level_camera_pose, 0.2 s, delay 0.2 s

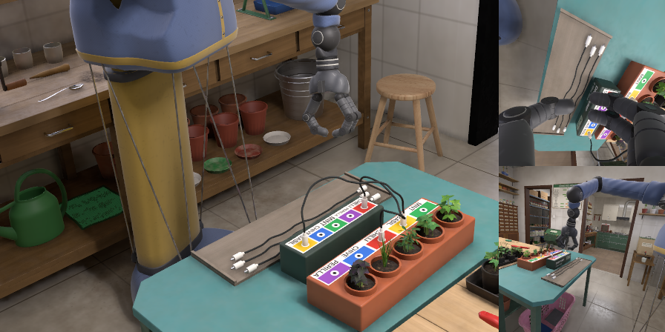R 162 880 1774, 1 95 -32, 84 -18 -51, 21, tips 0 -23 158, 15 21 160, -15 21 160. Base. Camera 1878, -3 47 88, 100 7 0
R540720693501595468584482449021t500500500i500500500m500500500 B500500500

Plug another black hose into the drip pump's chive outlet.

R519726676504597478584485448021
